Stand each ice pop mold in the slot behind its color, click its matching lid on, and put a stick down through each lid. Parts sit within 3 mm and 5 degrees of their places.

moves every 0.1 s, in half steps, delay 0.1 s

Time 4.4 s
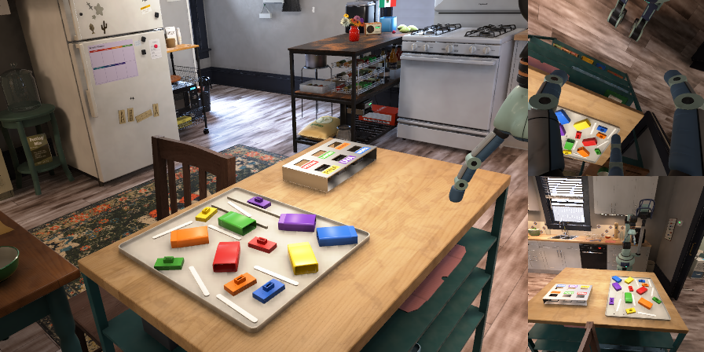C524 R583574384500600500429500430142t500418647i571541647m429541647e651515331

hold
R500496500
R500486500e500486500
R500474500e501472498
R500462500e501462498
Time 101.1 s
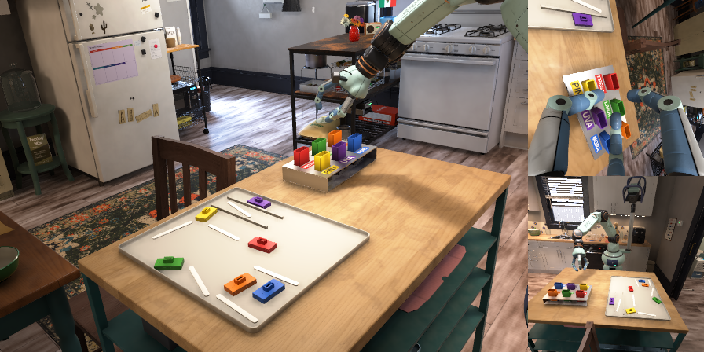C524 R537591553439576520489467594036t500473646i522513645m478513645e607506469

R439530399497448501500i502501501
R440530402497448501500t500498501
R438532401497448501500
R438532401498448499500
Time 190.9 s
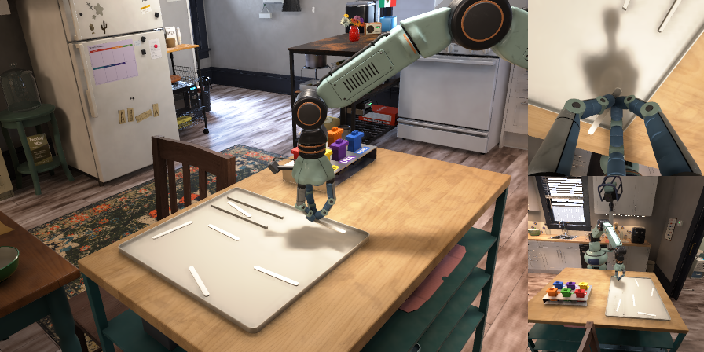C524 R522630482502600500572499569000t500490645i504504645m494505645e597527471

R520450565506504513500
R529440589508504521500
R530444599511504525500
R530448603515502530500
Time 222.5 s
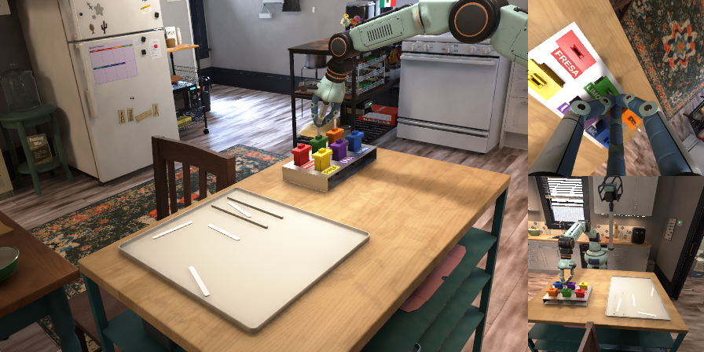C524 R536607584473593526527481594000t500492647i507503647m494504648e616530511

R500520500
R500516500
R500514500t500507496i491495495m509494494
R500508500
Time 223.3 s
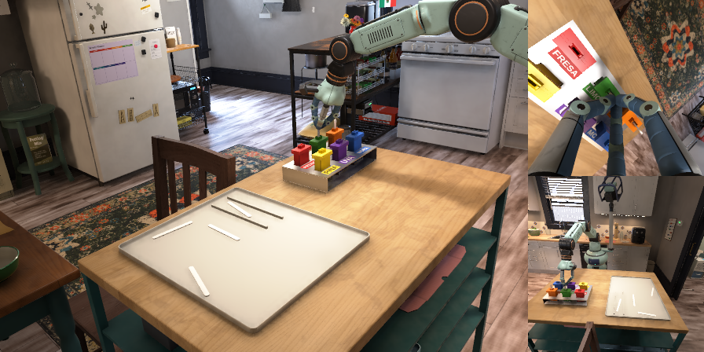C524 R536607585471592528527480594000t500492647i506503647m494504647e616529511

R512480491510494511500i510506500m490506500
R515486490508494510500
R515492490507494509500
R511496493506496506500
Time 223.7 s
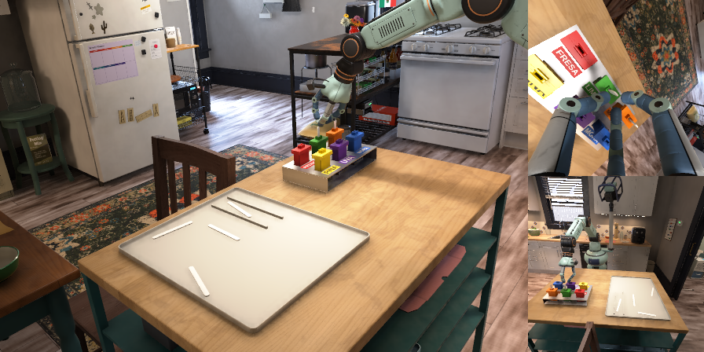C524 R538603583463587532523475594020t500482647i516509646m485509647e620520507

R505498496
R502500497
hold
hold
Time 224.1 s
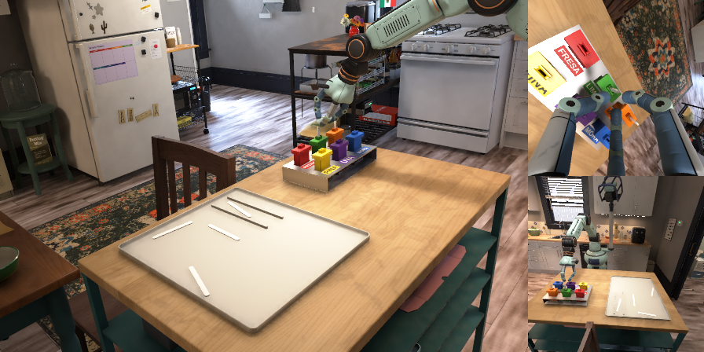C524 R540603582461586533523474594022t500481647i517509647m484510647e622516506

R496508519490500489500
R494518534482500480500
R496532530485500482500
R497536517493500491500
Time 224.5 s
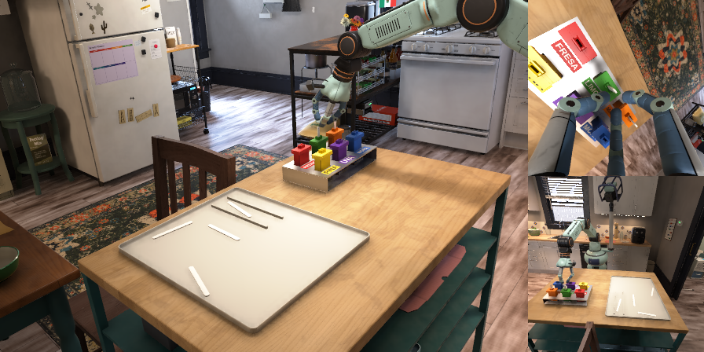C524 R539606586469591526521480596022t500481647i517509647m484510647e619524510

R494522510
R488506512500500500500
R487500511
R489502507
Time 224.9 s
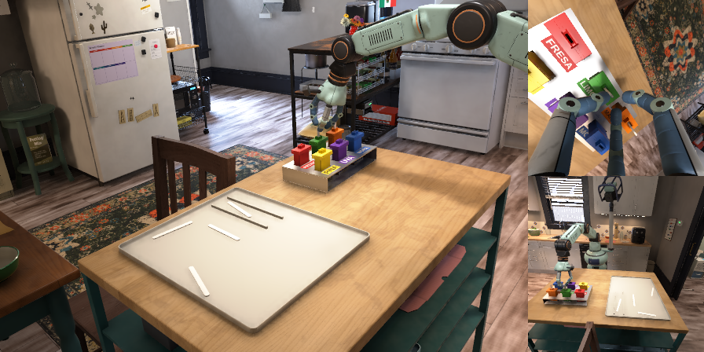C524 R537610589471593524520481596022t500481647i517509647m484510647e616534514

hold
R500500500
R509500493
R513502487
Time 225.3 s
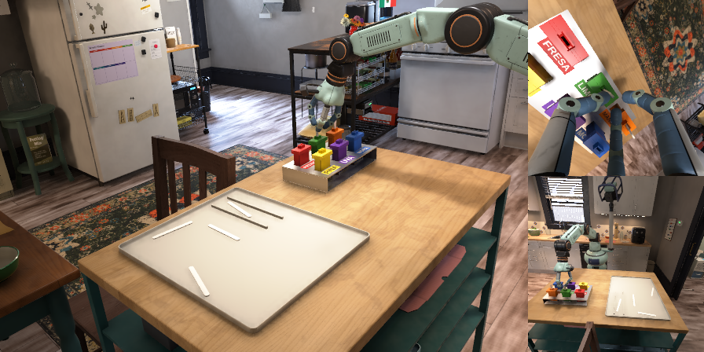C524 R537610589471593524520481596022t500481647i517509647m484510647e615536514

R502510478
R488518472
R493514477
R507506483
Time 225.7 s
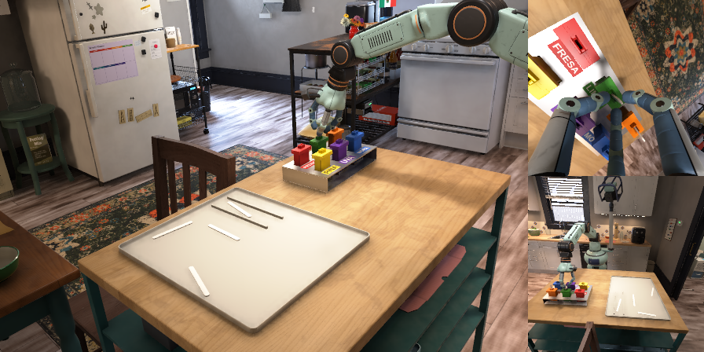C524 R536612584471593525520481596022t500481647i517509647m484510647e616532512

R513500489
R510498494
R504500498i499500500
R500500500
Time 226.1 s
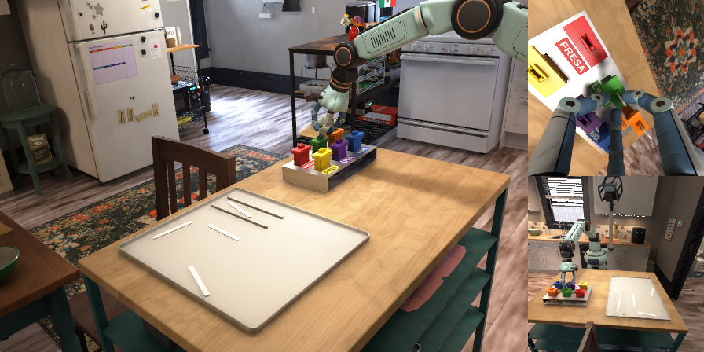C524 R539612582471593525520481596022t500481647i517509647m484510647e617528511

R494500506
R489498510
R491486507502500504500
R497474501507500509500
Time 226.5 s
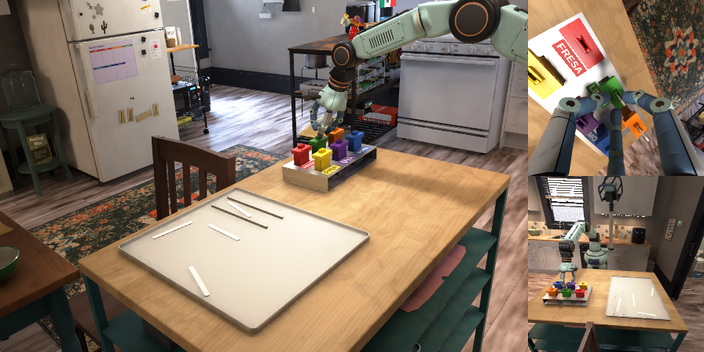C524 R537612584471593525520481596022t500481647i516510647m484510647e616530511

R506468494510500511500
R511470493510500511500
R512474491508500510500
R512480491507500509500
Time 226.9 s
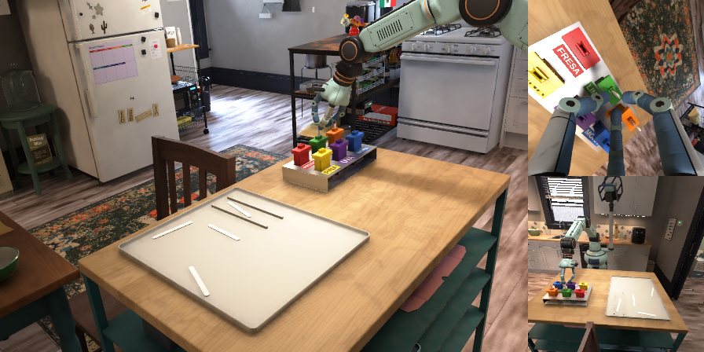C524 R538605583464588531522476594022t500481647i516509647m484510647e619522508

R509486493
R505492496502500504500
hold
hold
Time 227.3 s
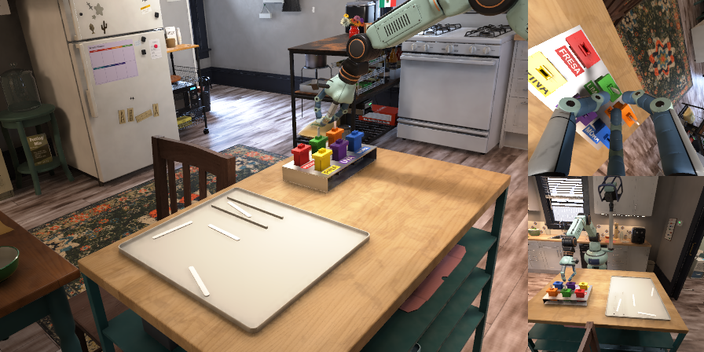C524 R540603581461586533523474594022t500481647i516509647m484510647e622516506

hold
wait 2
R500496500
R500494500
hold
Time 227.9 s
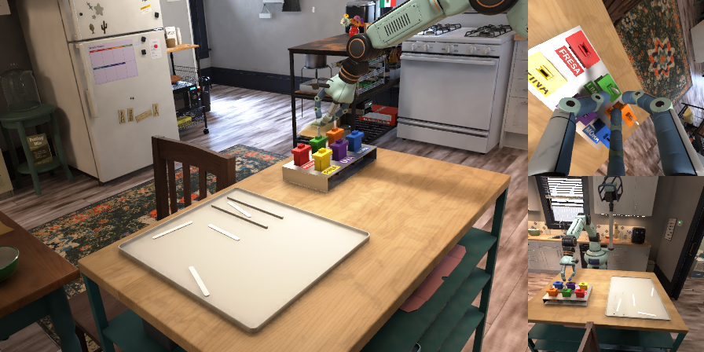C524 R540602581461586533523474594022t500481647i516509647m484510647e622515506

R500498500
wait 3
B500501500
B500505500
B500511500
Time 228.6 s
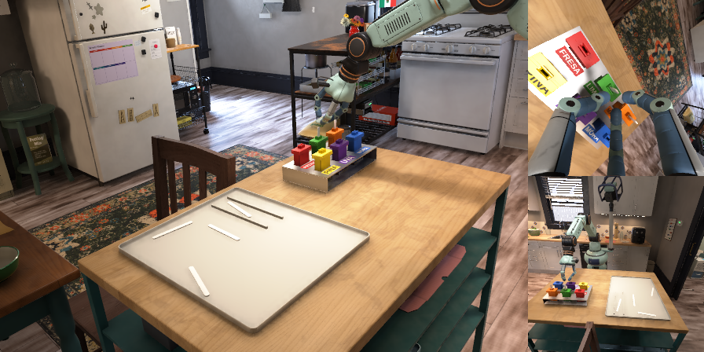C524 R540602581461586533523474594022t500481647i516509647m484510647e623515506

B500517500
B500522501
B500527501
B499530501
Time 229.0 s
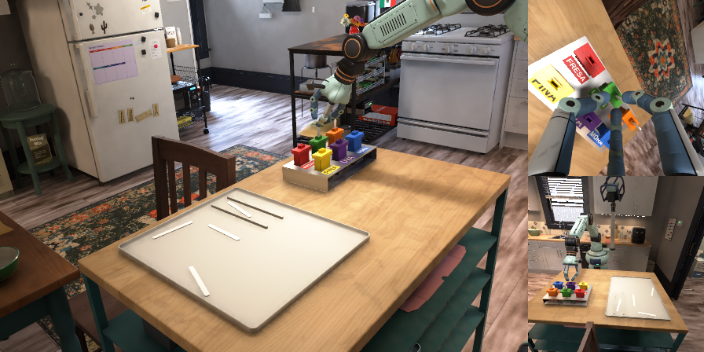C524 R535602576460586533523474594022t500481647i516509647m484510647e618515501

B499533501
B500535501
B500536500
B500535500
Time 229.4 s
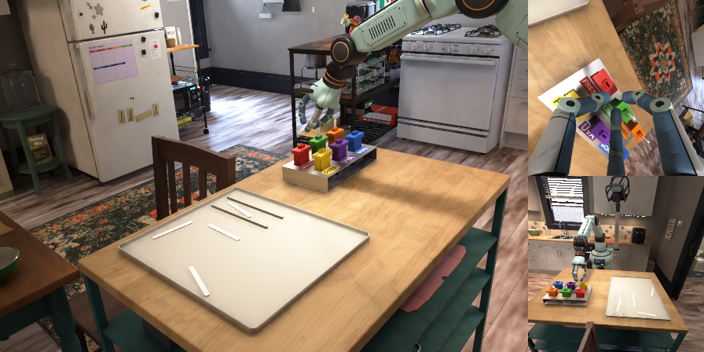C524 R526602565460586533523474594022t500481647i516509647m484510647e608515490

R502500501 B500534501
B499532501
B499528501
B500525500
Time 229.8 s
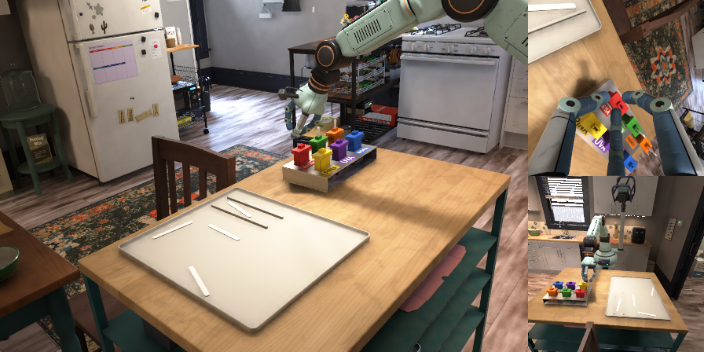C524 R515602554460586533522474594022t500481647i516509647m484510647e599515478

B500520500
B500515500
B500509501
hold
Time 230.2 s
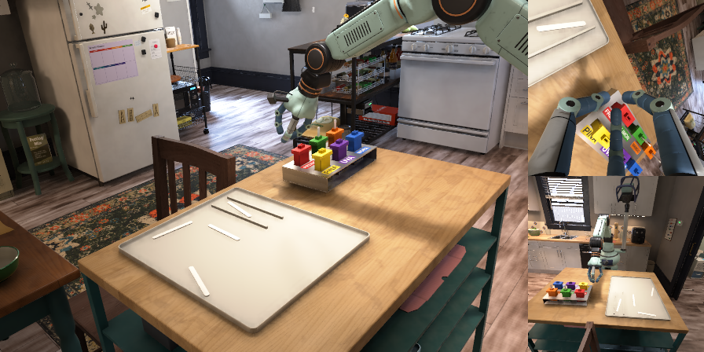C524 R509602546460586533522474594022t500481647i516509647m484510647e592515471

hold
hold
hold
hold
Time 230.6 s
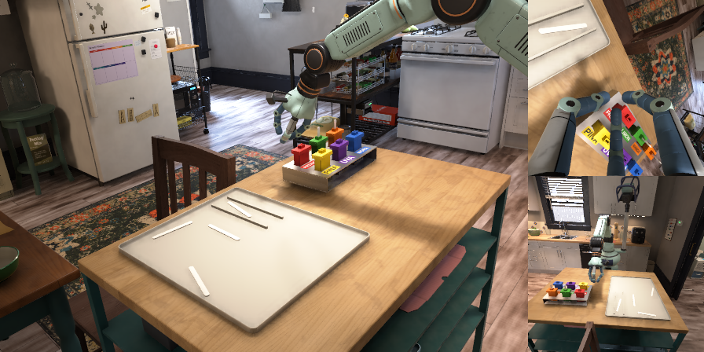C524 R509602546460586533522474594022t500481647i516509647m484510647e592515471

hold
hold
R487510490508476491500t500501500m500499500
R473520482518452481500t500505498i494497497m506496497
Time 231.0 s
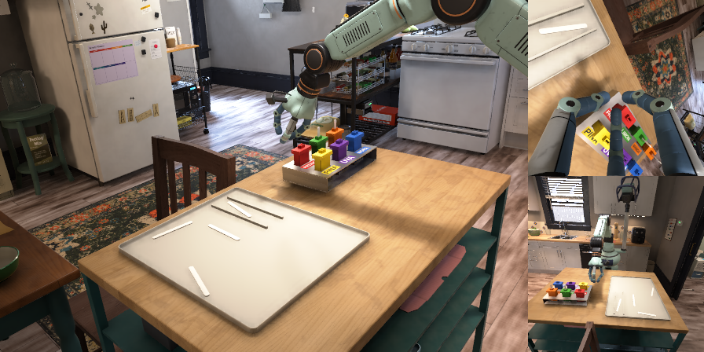C524 R508602546460586533522474594022t500481647i516509647m484510647e592515471

R467524478525436473500t500503500i498498500m502498500
R467524478529428471500t500506498i493496497m507496497
R472520481531428472500t500499501i501500501m499501501
R474520480532426470500m499501501
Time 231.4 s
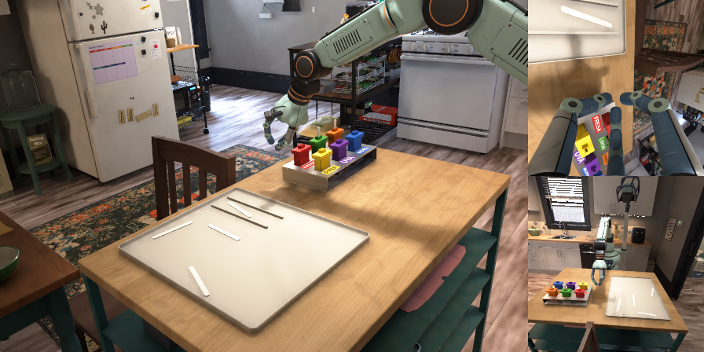C524 R502606542462587531475458588013t500485646i513507645m487507646e588520470

R473518482529426471500
R475518483529424471500i501501501
R477518484529424471500
R477516484529426471500
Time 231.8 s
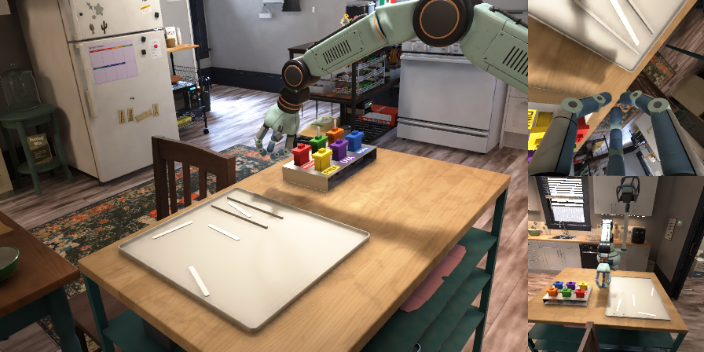C524 R497611538464589530425454548016t500484647i514508646m486508646e583524469

R478516482529424471500
R478518482529424471500
R479516485529424471500
R479516485527426470500
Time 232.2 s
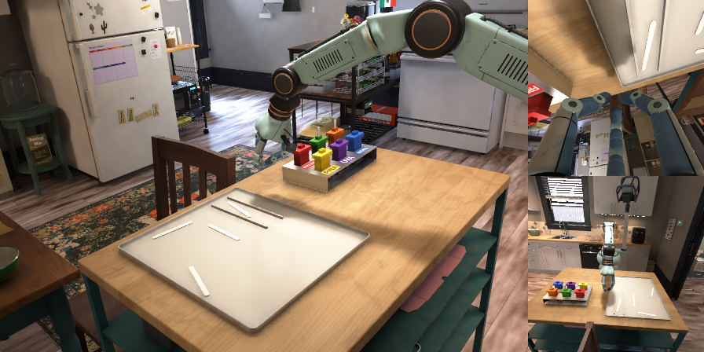C524 R492614534467590530406469489016t500484647i514508646m486508646e579529468

R477516484526426471500
R477518484527424470500
R479518485527424470500
R477518484527422470500
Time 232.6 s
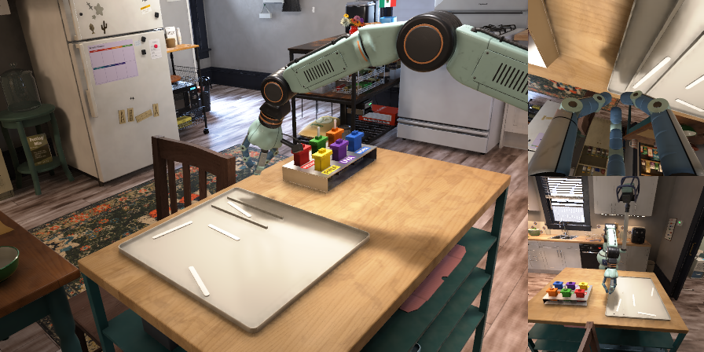C524 R487618531470590531424497436016t500484647i514508646m486508646e575535467

R477518484526424471500
R478520482526424471500
R473520482527424470500
R473524482525424469500
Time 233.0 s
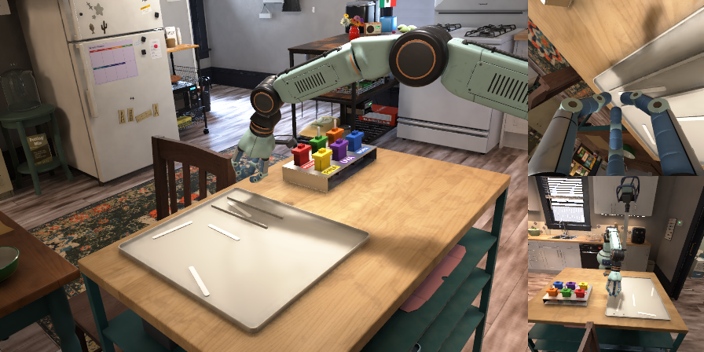C524 R482622527472591532474525407016t500484647i514508646m486508646e571541465

R473530479525422469500
R471532478524426470500
R477536484519444479500
R484538488513464487500
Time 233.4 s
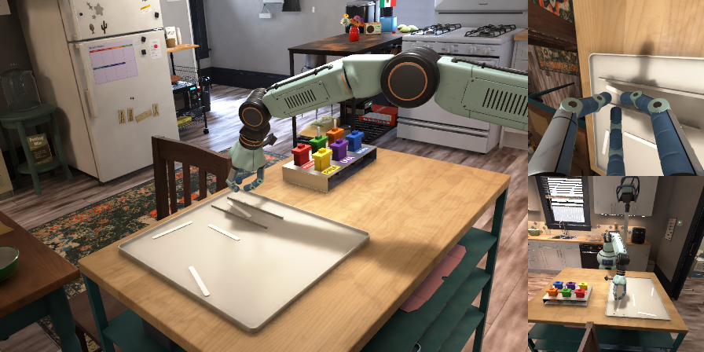C524 R476628523475590535534542416016t500484647i514508646m486508646e567551462

R491528495507480492500
R495514497504492498500
R498506499501496498500
hold
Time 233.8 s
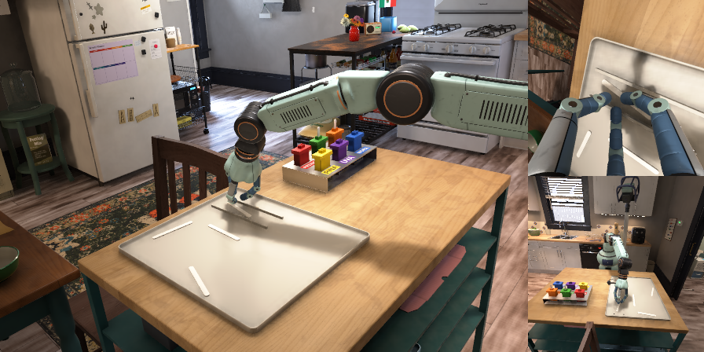C524 R474634521475590536552544427016t500484647i514508646m486508646e565557461

hold
hold
R500516500
R500530500502502501500
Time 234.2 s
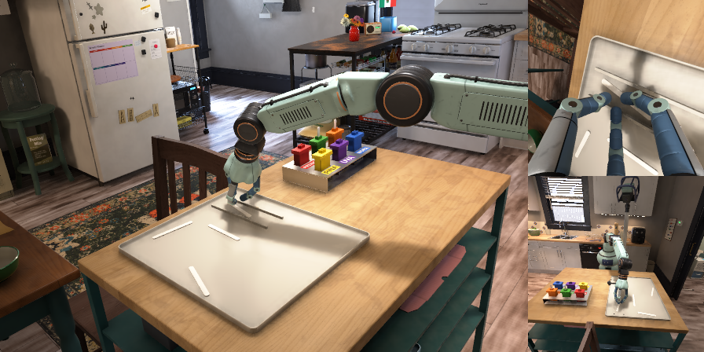C524 R474634521475590535553543427016t500484647i514508646m486508646e565558461

R500534500
R501526498
R503516499
hold
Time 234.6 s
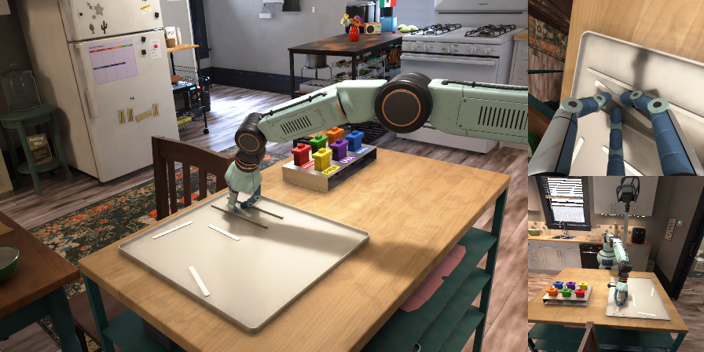C524 R474640521475590536552544427015t500484647i513507646m487507646e565561461

R499508502i501502501
Rm499503501
Rt500505500i497500501m503500501
hold
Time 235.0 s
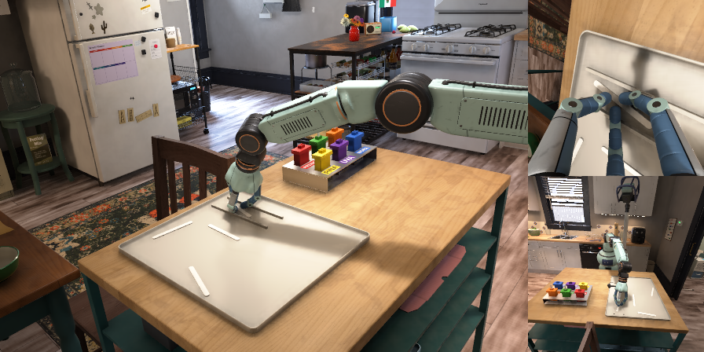C524 R474640521474590536552544427014t500484647i513506646m487506646e565561461

Rt500505500i497500501m503500501
Rt500505500i497500501m503500501
Rt500505500i497500501m503500501
Rt500505500i501502501m499502501
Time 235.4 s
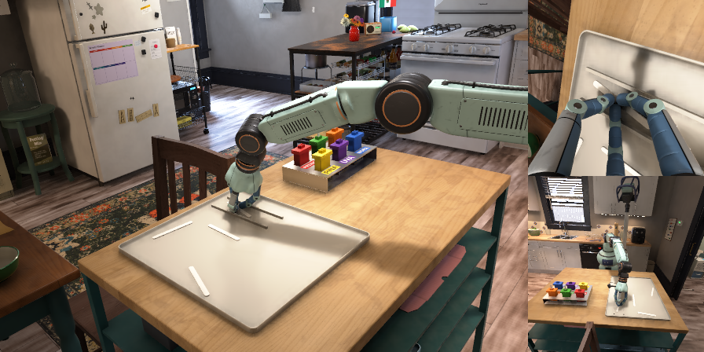C524 R474640521475590536552544427004t500490647i510504646m491504646e565561461

Rt500501499i498501499m502501499
Rt500504497i494499497m506499497
R508506495t500502498i496499498m504499498
R519506483t500505497i492497496m508497496
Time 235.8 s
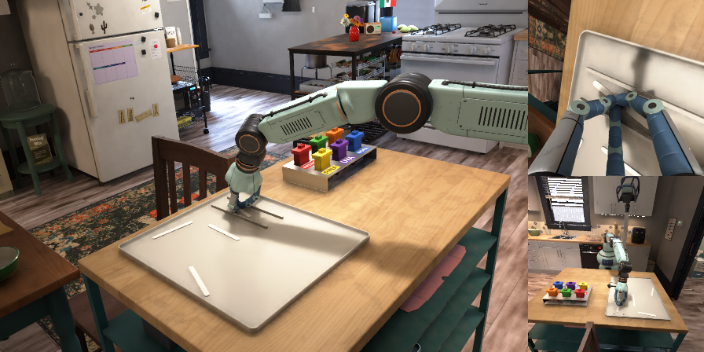C524 R474641521474590536552544427002t500493646i509503646m491503646e565561461

R531506472t500502499i496500499m505500499
R540504463
R543504458
R546504457
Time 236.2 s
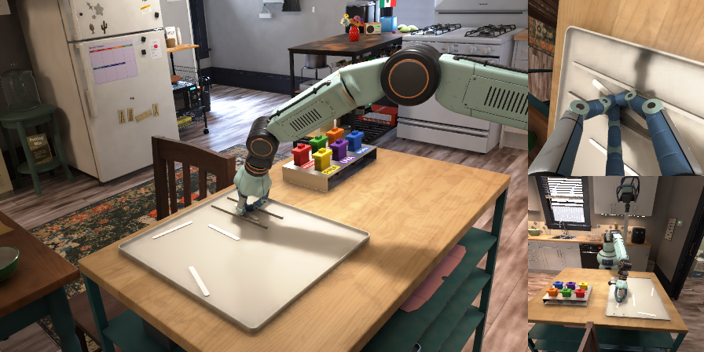C524 R481641515474589537551545427002t500492646i509502646m491502646e566548460

R546504457498500499500
R546504457
R546504457
R546504457
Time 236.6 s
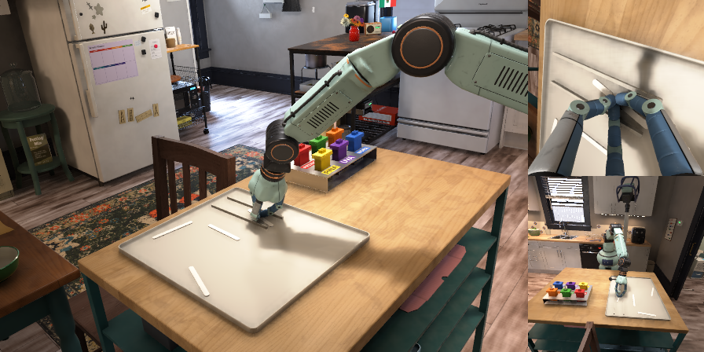C524 R490641506474589536551545427002t500492646i509502646m491502646e570534456

R542504460
R537504464
R526504476
hold
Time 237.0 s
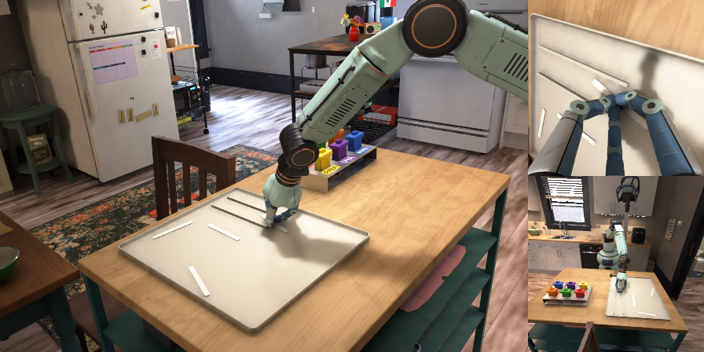C524 R498641498474589536552545427002t500492646i509502646m491502646e573525453

Rt500501499i497501499m503502499
Rt500496500i501504500m499504500
Rt500490500i506507500m494507500
R501504498t500489501i508508501m492508501
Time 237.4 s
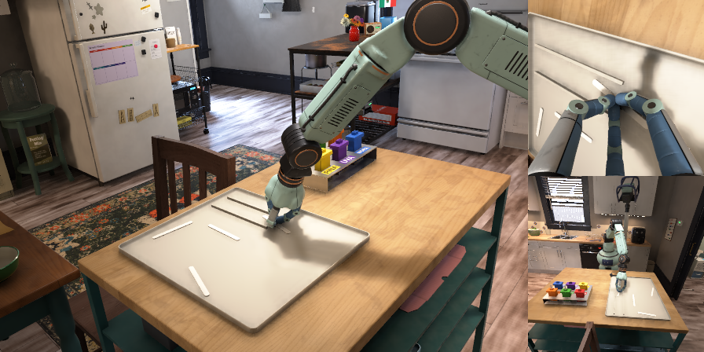C524 R499641498474590536552544427004t500490646i510503645m491502646e573524452

Ri509508502m491509502
Rt500496500i509508502m491508502
Ri508508503m492508503
Ri507508503m492508503
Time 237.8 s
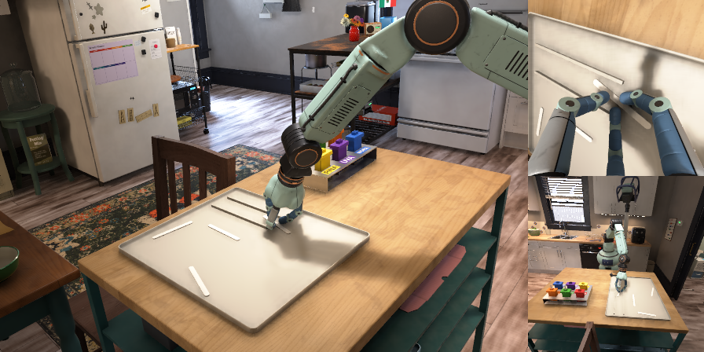C524 R499640498474590536552544427019t500480647i515507644m485507645e573524452

R502502501i507508503
R502496501i507508503m493508503
R500486500i506507503m493507503
R500476500i505505503
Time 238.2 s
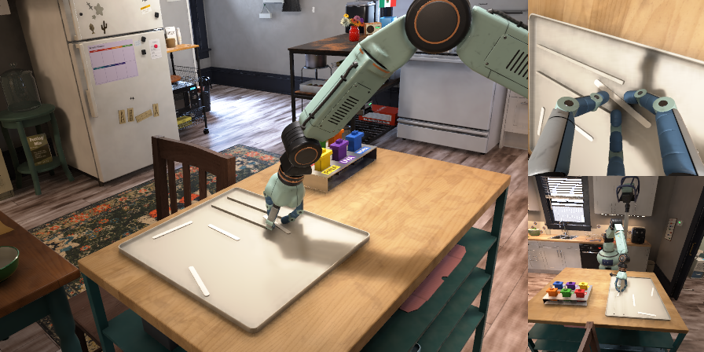C524 R499639498474590536552544427028t500480646i520512646m481512647e573524452

R500470500i499499501m500500501
R500470500i496496499m504496499
R500478500i495495498m505495498
R500486500m504496499
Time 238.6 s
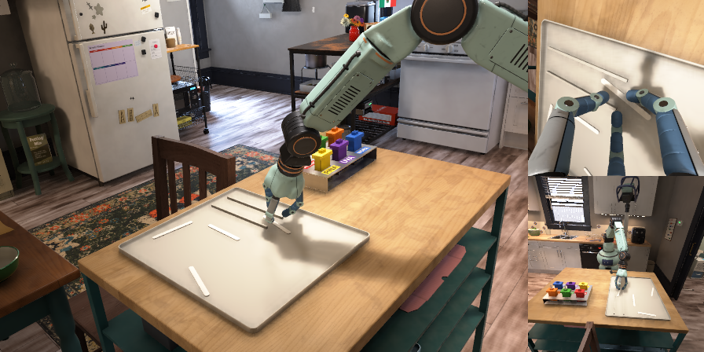C524 R499633498474590536552544427029t500480646i520513648m479513648e575520452

R500494500
Ri499499500
hold
hold
R501494494492524502500
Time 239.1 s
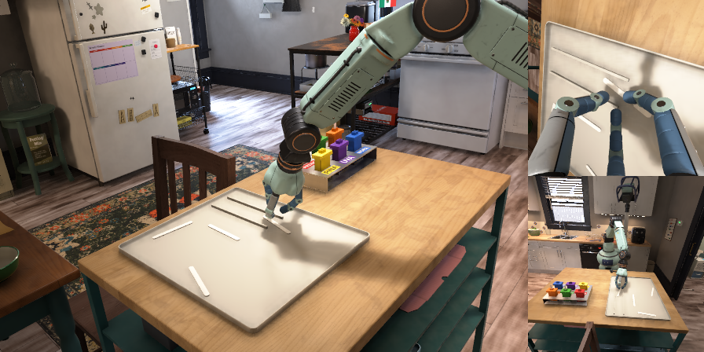C524 R499632498474590536552544427024t500480646i517510647m482510647e576519451

R504486489484550504500
R504486486478568506500
R504490486475574504500
R504492489472578504500
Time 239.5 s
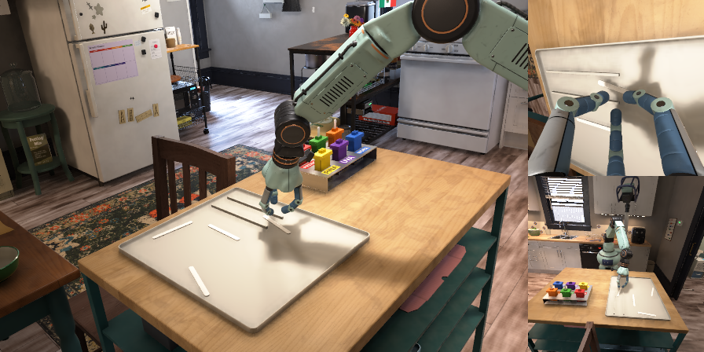C524 R501630495485593532517535408024t500480646i517510647m482510647e575520450

R503492490474580505500
R504492489474580505500
R504492489474580505500
R506496490472580504500
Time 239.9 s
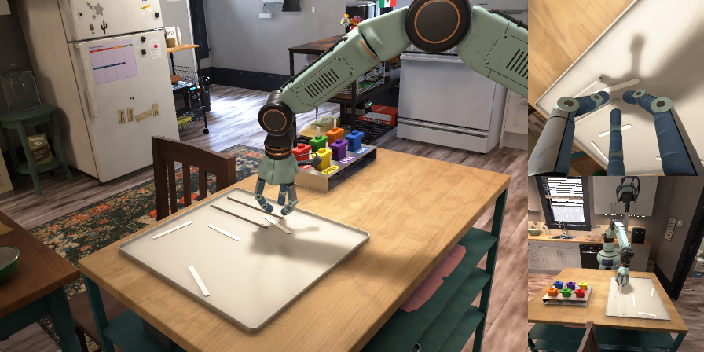C524 R502628492497598518459515410024t500480646i517510647m482510647e573523452

R506502490474574505500
R505514491481556505500
R504524493487538502500
R502522497492520502500
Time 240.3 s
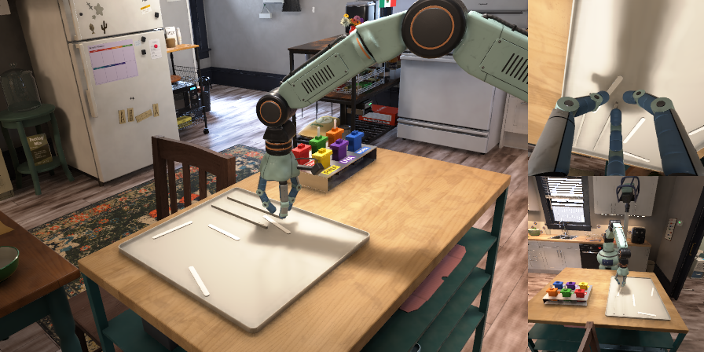C524 R503630490498600502421500439024t500480646i517510647m482510647e573526456

R501512498496510502500
hold
hold
R499500502
hold
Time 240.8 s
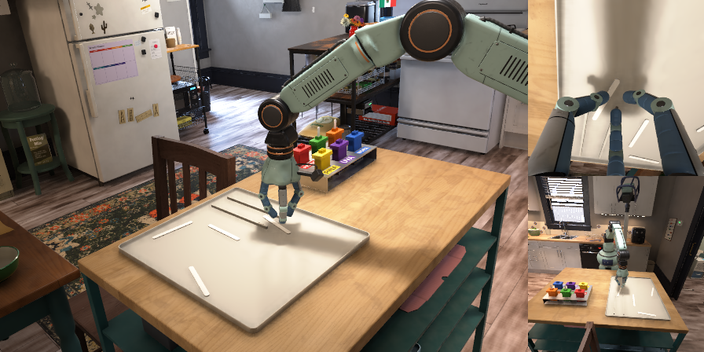C524 R503632489497600500416498445024t500480646i517510647m482510647e573528457

R500504500
R502522501501498498500
R501542503
R501548503501500498500
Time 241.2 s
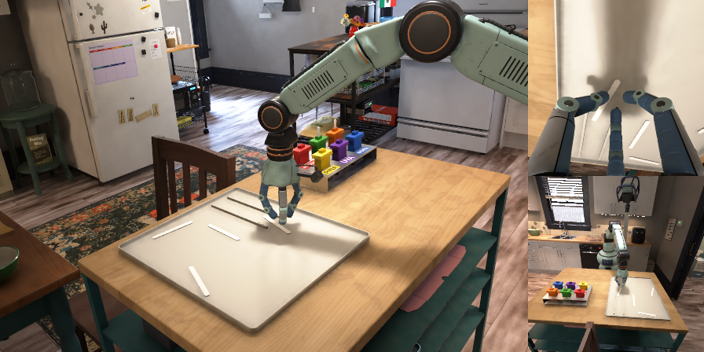C524 R503634489498600500417498444024t500480646i517510647m482510647e573529457

R501540503
R500524500
hold
Rt500504500i496498500m504498500
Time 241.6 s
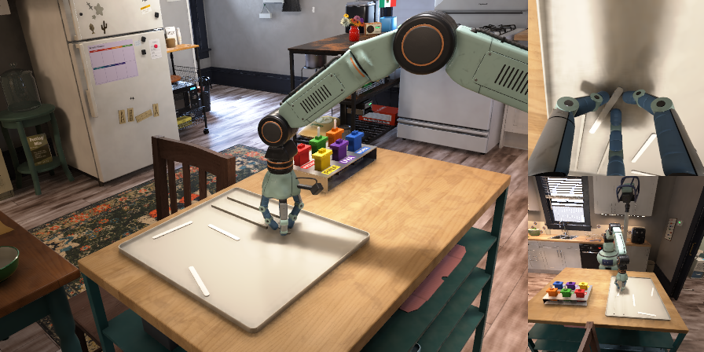C524 R503641490498600501417499444023t500480646i517510646m483510647e571533458

hold
hold
Rt500504500i497498500m504498500
Ri497498501
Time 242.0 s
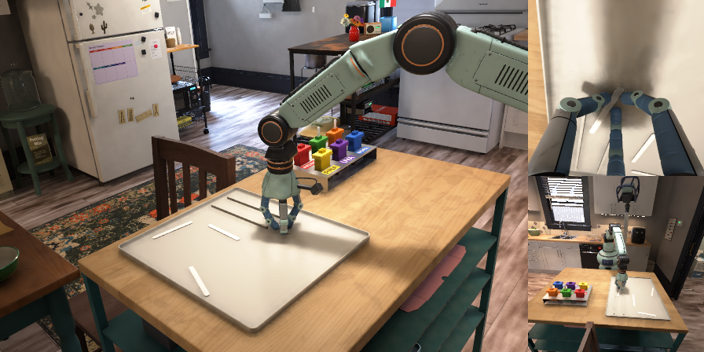C524 R503641490498600501417499444016t500484646i514508646m486508646e571533458

Rt500503501i497498501m504498501
Rt500503501i497498501m504498501
Rt500504500i496498500m504498500
Rt500499500i496497500m505497500
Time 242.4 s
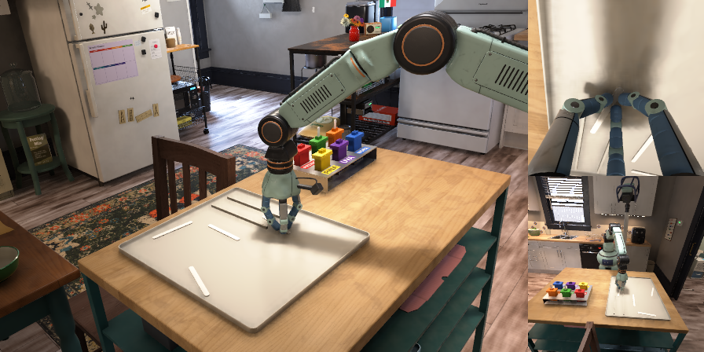C524 R503641490498600501417499444009t500487647i511506647m489506647e571533458

Ri500500499m505497500
Ri501500500m505497500
Rt500506498i493496497m507496496
R503512499t500518491i479488486m519488485
